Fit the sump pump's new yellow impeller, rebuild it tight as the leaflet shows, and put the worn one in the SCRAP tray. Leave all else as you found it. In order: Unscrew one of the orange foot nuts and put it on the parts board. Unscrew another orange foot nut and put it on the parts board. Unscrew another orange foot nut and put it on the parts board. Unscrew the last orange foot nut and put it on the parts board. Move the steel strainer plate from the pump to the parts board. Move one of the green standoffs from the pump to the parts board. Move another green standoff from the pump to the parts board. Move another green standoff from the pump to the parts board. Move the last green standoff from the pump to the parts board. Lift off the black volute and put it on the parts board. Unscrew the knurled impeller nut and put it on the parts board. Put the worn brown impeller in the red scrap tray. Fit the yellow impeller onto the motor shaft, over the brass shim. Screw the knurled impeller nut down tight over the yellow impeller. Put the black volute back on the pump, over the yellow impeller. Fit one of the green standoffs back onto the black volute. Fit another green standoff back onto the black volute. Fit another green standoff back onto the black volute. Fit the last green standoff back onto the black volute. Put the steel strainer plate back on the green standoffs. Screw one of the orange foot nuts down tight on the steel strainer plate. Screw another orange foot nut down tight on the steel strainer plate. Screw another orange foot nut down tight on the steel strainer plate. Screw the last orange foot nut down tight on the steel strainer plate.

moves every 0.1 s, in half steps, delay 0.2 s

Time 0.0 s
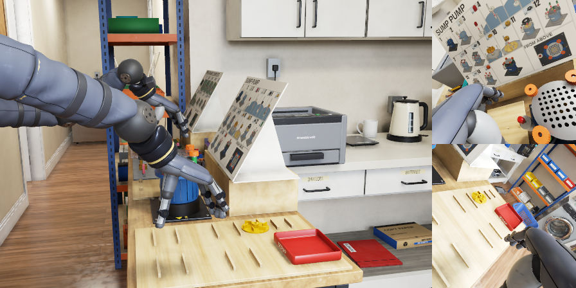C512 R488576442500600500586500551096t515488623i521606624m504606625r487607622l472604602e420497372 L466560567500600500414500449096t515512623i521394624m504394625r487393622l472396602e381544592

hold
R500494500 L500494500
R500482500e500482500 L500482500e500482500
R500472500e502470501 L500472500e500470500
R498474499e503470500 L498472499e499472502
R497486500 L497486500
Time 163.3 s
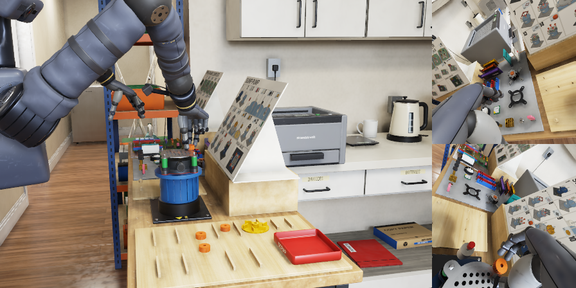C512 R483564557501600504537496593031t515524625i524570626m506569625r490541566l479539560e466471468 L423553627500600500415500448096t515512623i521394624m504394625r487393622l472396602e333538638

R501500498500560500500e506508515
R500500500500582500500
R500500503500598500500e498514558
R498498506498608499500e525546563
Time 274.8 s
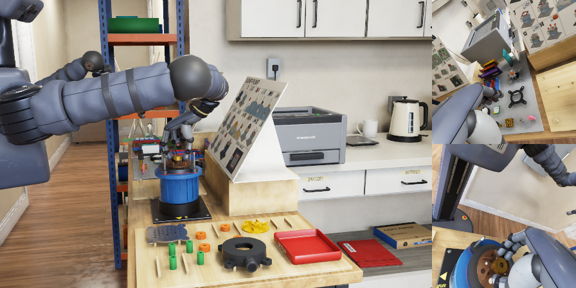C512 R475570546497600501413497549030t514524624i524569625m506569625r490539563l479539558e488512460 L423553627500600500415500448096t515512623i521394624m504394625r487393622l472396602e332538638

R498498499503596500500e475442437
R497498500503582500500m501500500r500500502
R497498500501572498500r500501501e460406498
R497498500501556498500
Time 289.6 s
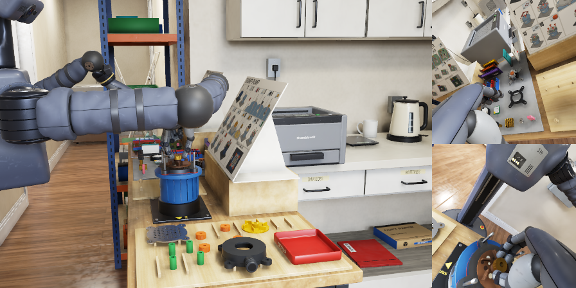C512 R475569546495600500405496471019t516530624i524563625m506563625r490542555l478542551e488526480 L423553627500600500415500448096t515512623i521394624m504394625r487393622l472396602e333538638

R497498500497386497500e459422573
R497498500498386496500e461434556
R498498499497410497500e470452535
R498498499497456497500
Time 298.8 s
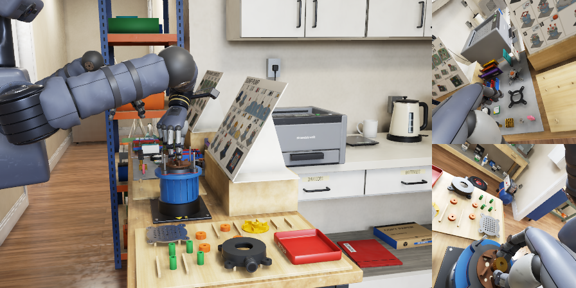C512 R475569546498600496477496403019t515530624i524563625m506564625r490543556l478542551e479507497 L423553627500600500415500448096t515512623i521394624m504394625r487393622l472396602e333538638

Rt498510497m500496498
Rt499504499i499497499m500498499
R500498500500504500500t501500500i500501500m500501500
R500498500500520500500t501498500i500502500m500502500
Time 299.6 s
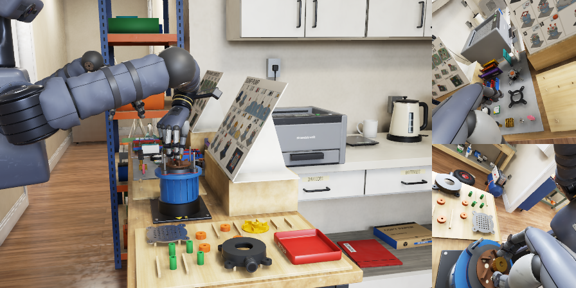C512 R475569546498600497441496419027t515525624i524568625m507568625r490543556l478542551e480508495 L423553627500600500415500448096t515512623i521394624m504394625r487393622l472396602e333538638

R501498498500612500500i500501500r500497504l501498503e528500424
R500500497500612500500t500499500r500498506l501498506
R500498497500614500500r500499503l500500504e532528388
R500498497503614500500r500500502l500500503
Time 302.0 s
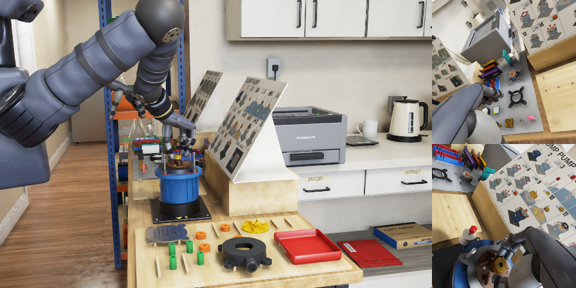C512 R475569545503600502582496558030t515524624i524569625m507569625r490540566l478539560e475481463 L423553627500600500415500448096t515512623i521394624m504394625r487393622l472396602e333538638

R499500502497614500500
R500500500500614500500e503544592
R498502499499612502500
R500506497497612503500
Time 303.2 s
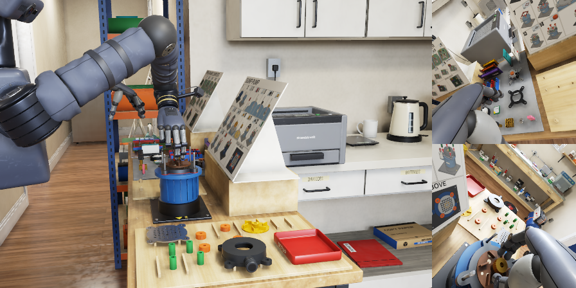C512 R475569545501600496526496403030t515524624i524569625m507569625r490540566l478539560e469490501 L423553627500600500415500448096t515512623i521394624m504394625r487393622l472396602e333538638

R499500502501498498500
R499500502501496498500t500504500i500495500m500495500
R500498500500492500500t500506500i500495500m500495500
R500498500500474500500i499499500m500499500
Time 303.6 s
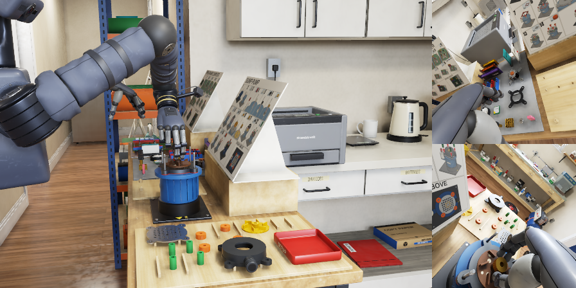C512 R475569546501600496528496404021t515528625i524565626m507565626r490540566l478539560e468489501 L423553627500600500415500448096t515512623i521394624m504394625r487393622l472396602e333538638

R500500500500452500500t500503499i499498499m500498499
R500500500500424500500t500507497i499496498m500496498r500500498l501500498e497472476
R501500498500400500500t501511496i499493498m499493497r500500497
R498500499500390500500t501512496r500500497l501501497e527490437
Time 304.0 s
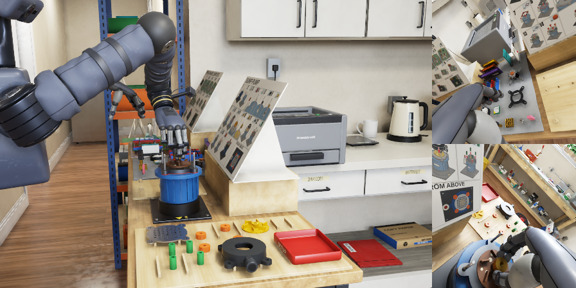C512 R475569546502600497559496420020t515529624i524564625m507564626r490540565l479539559e468486498 L423553627500600500415500448096t515512623i521394624m504394625r487393622l472396602e333538638

R500498500500388500500t501512497m500494498r500500497e551520418
R503498500500388500500t500511497i499493498r500500497l501500497
R501498498501388498500r500500497l500500498
R500498500501388498500i499495499m500495498r500500497l500500498
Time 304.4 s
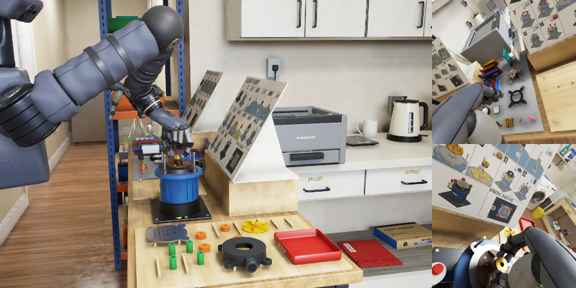C512 R475569546503600499600497492019t515529624i524563625m506563625r490540561l479540556e476487481 L423553627500600500415500448096t515512623i521394624m504394625r487393622l472396602e333538638

R500498500502390501500r500501497l500500498e526524380
R500500500502394501500
R500500500500400500500t501512497r500501498l500501498e509530406
R500498500501414498500
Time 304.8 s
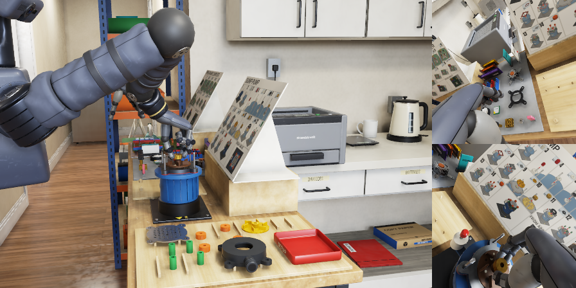C512 R475569545503600502573497568019t515529624i523563625m506563625r490541558l479540553e481492456 L423553627500600500415500448096t515512623i521394624m504394625r487393622l472396602e332538638

R500498500502430501500
R500500500500438500500r500501499l500501499e498508472
R502500501500440500500e506522481
R502498501502442501500e520560480
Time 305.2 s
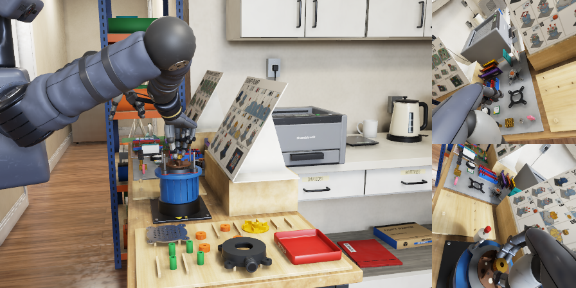C512 R475569545501600503524497597019t514530624i523563626m506563625r490541557l478541552e481495445 L423553627500600500415500448096t515512623i521394624m504394625r487393622l472396602e333538638

R502498501502440501500r499501499e527586484
R502500501501438498500e525592498
R500502503500434500500e522592514
R500502503498420499500e521598537
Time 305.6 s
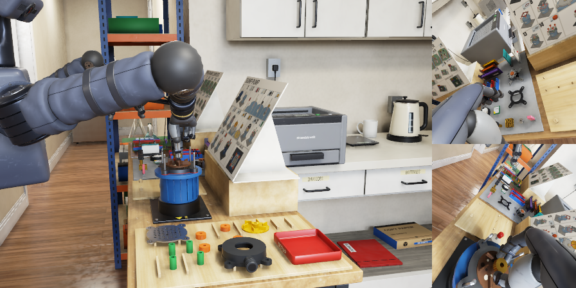C512 R475569546499600504479496598019t514529624i523562625m506563625r490542556l478541551e486511442 L423553627500600500415500448096t515512623i521394624m504394625r487393622l472396602e332538638

R502500501498406499500
R502502501500396500500
R499500502500388500500
R499500502497386500500
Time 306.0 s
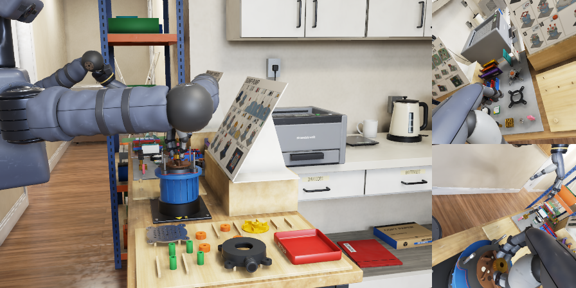C512 R475569545497600503423496563019t515529624i523563626m506563625r490543556l478541551e490527454 L423553627500600500415500448096t515512623i521394624m504394625r487393622l472396602e333538638

R499500502497386500500e491490618 Le500502500
R499500502498386499500
R497498503500386497500e476466606
R497500503497384497500e467432595
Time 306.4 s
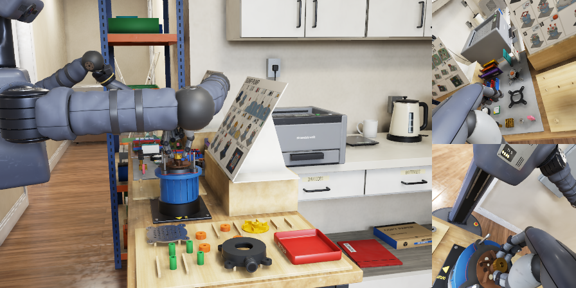C512 R475569546495600501402496483019t515529624i523563626m506563625r490543556l478541551e489527477 L423553627500600500415500448096t515512623i521394624m504394625r487393622l472396602e333538638

R499498502498384496500e460412584
R497498500498386496500e457416566
R497496500497392497500e460432550
R500494500497428497500
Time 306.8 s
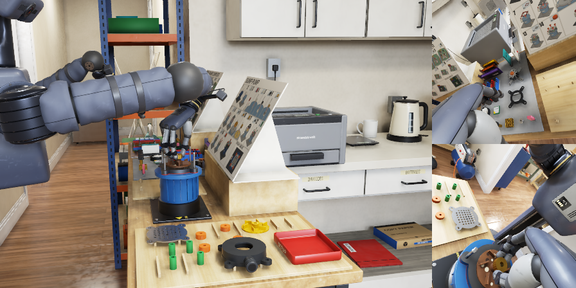C512 R475569546497600498449497414019t515530624i524563626m506563625r490543556l478541551e482511494 L423553627500600500415500448096t515512623i521394624m504394625r487393622l472396602e333539638

R500492500e488480511
hold
hold
hold
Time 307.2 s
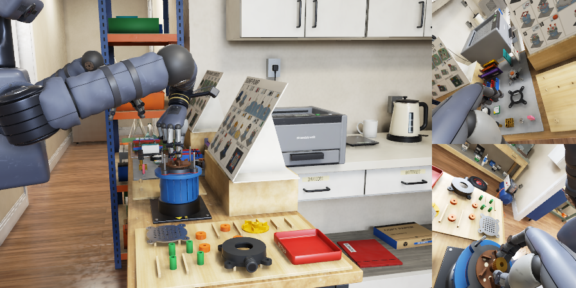C512 R475568546498600497478497403019t515530624i524563626m506563625r490543556l478541551e478506497 L423553627500600500415500448096t515512623i521394624m504394625r487393622l472396602e333539638

R498482499498522499500
R500466497498546499500e501486490
R501466498500550500500e502484486
R501472498500542500500e504490485
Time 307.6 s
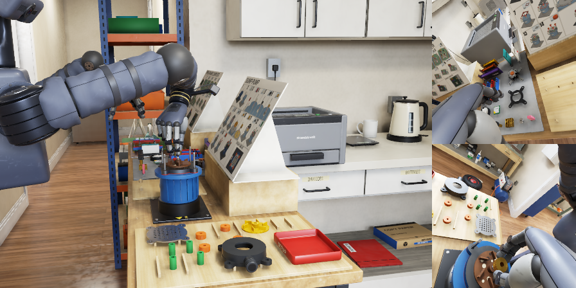C512 R475564546499600496461496408019t515530624i524563626m506564625r490543556l478541551e478504496 L423553627500600500415500448096t515512623i521394624m504394625r487393622l472396602e333539638

R503478497500532500500e506494484
R506482490500526500500e507492480
R513482466500538500500e517490449
R521482444502556501500e527490418
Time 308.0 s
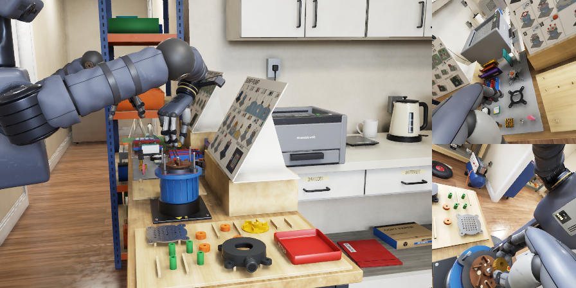C512 R475559545498600497438496421019t515530624i524563626m506564625r490543556l478541551e479502493 L423553627500600500415500448096t515512623i521394624m504394625r487393622l472396602e333538638

R528488432502566501500e527492400
R527494434500564500500e522496400
R519498453500548500500e512498424
R512500473499530502500e504500451
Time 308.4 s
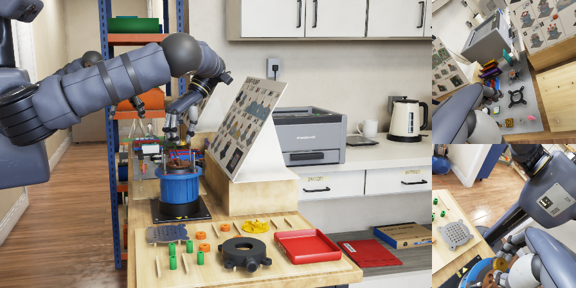C512 R480557532497600499410496457019t515530624i524563626m506564625r490543556l478541551e484501472 L423553627500600500415500448096t515512623i521394624m504394625r487393622l472396602e333538638

R509502477499526502500e504502459
R513506469500534500500e504504443
R519524453502556501500e505520410
R524548444502578501500e503542382
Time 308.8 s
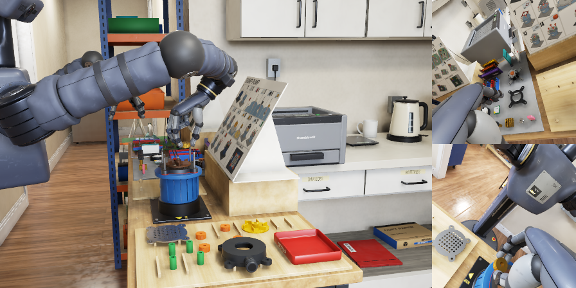C512 R483557525496600499402496481019t515530624i524563626m506564625r490543556l478541551e485501461 L423553627500600500415500448096t515512623i521394624m504394625r487393622l472396602e333538638

R521572447500592500500e496564371
R516588459500598500500
R512598471500600500500
R507604480501600498500e466538403
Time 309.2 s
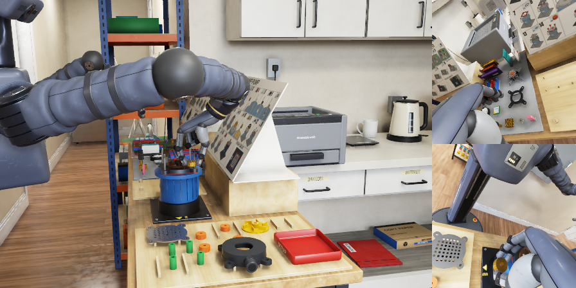C512 R487572515496600502411496546019t515530624i524563626m506564625r490543556l478541551e484513435 L423553627500600500415500448096t515512623i521394624m504394625r487393622l472396602e333539638

R503604487501592498500e468542420
R501596493501582498500e476540445
R500574497501562498500e483530465
R500550500501540498500e490522478
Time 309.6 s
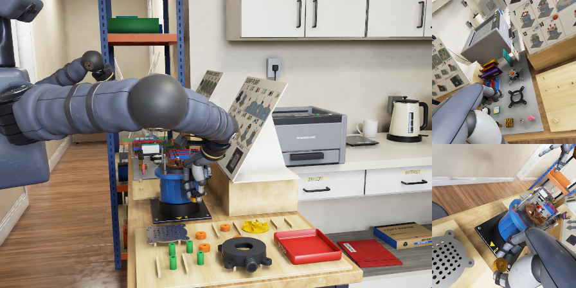C512 R488595511498600503462496592019t515530624i524563626m506564625r490543556l478541551e478522418 L423553627500600500415500448096t515512623i521394624m504394625r487393622l472396602e333538638

R499536502501522498500
R500528500501510498500
R500528500
R500528500
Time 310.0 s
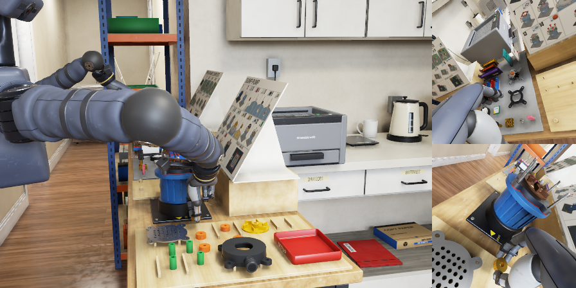C512 R488604511500600504482496598019t515530624i524563626m506564625r490543556l478541551e477525416 L423553627500600500415500448096t515512623i521394624m504394625r487393622l472396602e332538638

R500518500
hold
Rt499511497i500494498
hold
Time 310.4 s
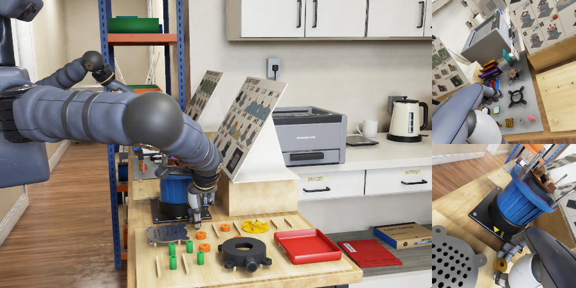C512 R488607511500600504482496598019t515530624i524563626m506563625r490543556l478541551e477526417 L423553627500600500415500448096t515512623i521394624m504394625r487393622l472396602e333538638

Rt500508498i499495499m500496499
Rt500503500i499499500m500499500
R500500500t500499500i499501500m500501500
R501478498t500498500i500502500m500502500
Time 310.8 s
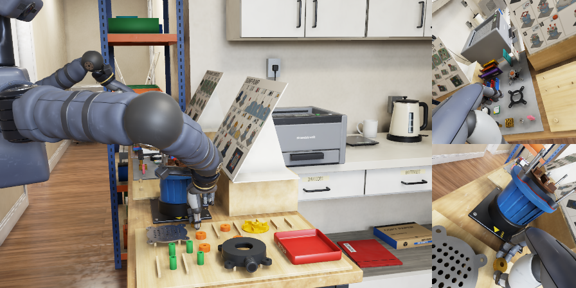C512 R488607511500600504482496598019t515530624i524563626m506564626r490543556l478541551e477526417 L423553627500600500415500448096t515512623i521394624m504394625r487393622l472396602e332538638

R501458498t500496500i500503500m500503500
R500458500t500496500i500504500m500504500
R496470499t500493500i500508500m500507500r500500503l501499504
R483470489r500499503l500499503
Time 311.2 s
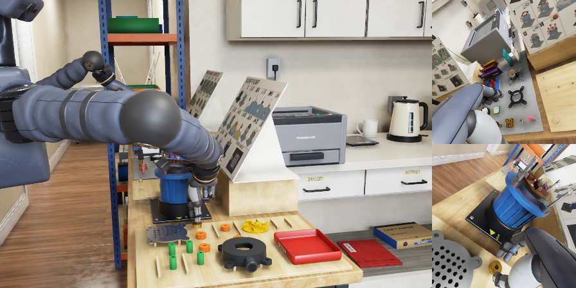C512 R488600511500600505482496598028t514525624i524568626m506569626r490543556l478541551e476525415 L423553627500600500415500448096t515512623i521394624m504394625r487393622l472396602e333538638

R471466475r500498507l501498506
R461468469r500499503l500500503
R461476469r500500502l500500503
R476486479r500500502l500500502
